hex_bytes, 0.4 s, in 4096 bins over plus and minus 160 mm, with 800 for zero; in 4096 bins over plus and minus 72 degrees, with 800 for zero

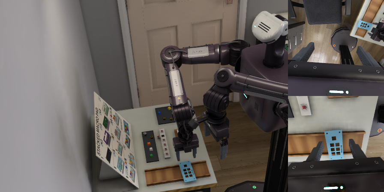R 63 1456 1255, 0 100 0, 99 0 17, 66. L 154 1090 990, 0 100 0, -33 0 94, 110. Base. Camera 1532, -6 65 76, 100 9 0

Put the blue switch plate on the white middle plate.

6427B797D7FE7FF7F66707FB7F7800800800800000800800800
